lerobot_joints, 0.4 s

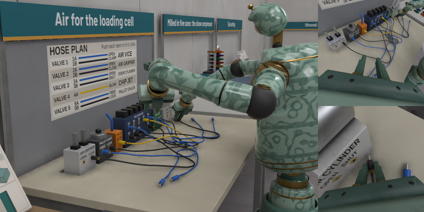R joints 95 41 -117 65 -135 57 66, 677 -427 16, 46 -33 -82, -58 -81 0, 20. L joints 129 100 -106 102 -78 86 -78, 437 442 265, 44 -62 -65, -81 -58 0, 28. Torso joints 275. Base. Camera -104 1609 532, 39 -90 -20, -92 -40 0
{"right_j1.pos": 95.3, "right_j2.pos": 41.3, "right_j3.pos": -116.5, "right_j4.pos": 65.1, "right_j5.pos": -134.9, "right_j6.pos": 56.9, "right_j7.pos": 66.0, "right_grip.pos": 18, "left_j1.pos": 129.1, "left_j2.pos": 100.2, "left_j3.pos": -105.9, "left_j4.pos": 102.2, "left_j5.pos": -77.9, "left_j6.pos": 85.5, "left_j7.pos": -78.4, "left_grip.pos": 26, "t1.pos": 275.4, "forward.pos": 0.0, "left.pos": 0.0, "turn_left.pos": 0.0}

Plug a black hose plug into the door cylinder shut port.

{"right_j1.pos": 95.7, "right_j2.pos": 41.7, "right_j3.pos": -116.4, "right_j4.pos": 65.4, "right_j5.pos": -134.7, "right_j6.pos": 57.0, "right_j7.pos": 65.1, "right_grip.pos": 13, "left_j1.pos": 129.2, "left_j2.pos": 100.2, "left_j3.pos": -105.9, "left_j4.pos": 102.2, "left_j5.pos": -77.9, "left_j6.pos": 85.5, "left_j7.pos": -78.4, "left_grip.pos": 26, "t1.pos": 275.4, "forward.pos": 0.2, "left.pos": 0.1, "turn_left.pos": 0.0}
